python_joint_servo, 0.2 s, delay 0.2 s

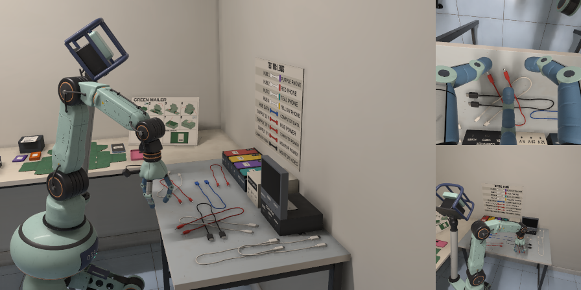R joints 20 -5 106 5 66 -111, 376 -120 122, 0 0 -100, 0 100 0, 48, tips 0 -32 147, 28 16 147, -28 16 147. Torso joints 74. Base. Camera 833 -1308 710, -18 94 -30, 98 19 -2
arm.servo_j([0.344, -0.082, 1.854, 0.082, 1.155, -1.939])
arm.gripper.move(0.048)
arm.move_thumb(0.000, -0.032, 0.147)
arm.move_index(0.028, 0.016, 0.147)
arm.move_middle(-0.028, 0.016, 0.147)
torso.move(0.074)
base.move(0.000, 0.000, 0.000)

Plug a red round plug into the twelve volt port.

arm.servo_j([0.345, -0.082, 1.855, 0.084, 1.154, -1.941])
arm.move_thumb(0.000, -0.033, 0.147)
arm.move_index(0.027, 0.016, 0.147)
arm.move_middle(-0.027, 0.016, 0.147)
base.move(0.005, -0.002, 0.230)
